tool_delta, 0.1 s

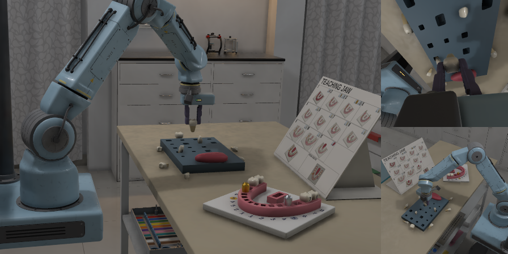R 8 375 1700, 0 100 1, 98 0 18, 26. Base. Camera 494, 1 23 97, 100 -3 0

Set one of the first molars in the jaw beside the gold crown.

R444508498501499510495 B500500500
